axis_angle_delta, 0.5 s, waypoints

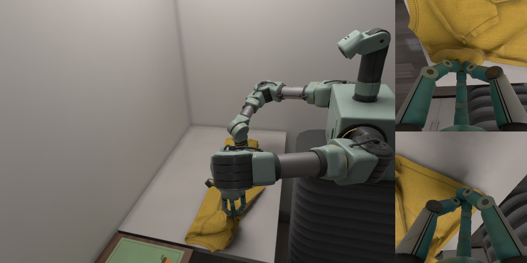R 407 -124 55, -19 5 -98, -97 16 20, 1, tips 0 -1 145, 11 -8 147, 8 6 140. L 416 166 102, -3 0 -100, 44 -90 -2, 1, tips 0 9 146, 9 -5 146, -6 -3 147. Base. Camera 242 904 871, 31 -82 -48, -95 -31 -10

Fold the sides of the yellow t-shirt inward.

right position: 2.0 -0.1 -0.8; rotation: -0.09 0.60 -0.79 18.6; gripper: 0.0; thumb: 0.0 -0.1 0.0; index: -1.1 0.6 -0.2; middle: -1.0 -0.4 0.4
left position: 5.6 -0.4 -1.5; rotation: 0.02 0.66 -0.76 17.5; gripper: 3.9; thumb: 0.0 -2.8 -2.0; index: -3.5 1.9 -3.2; middle: 3.6 1.9 -3.5
base: 0.0 0.0 0.0
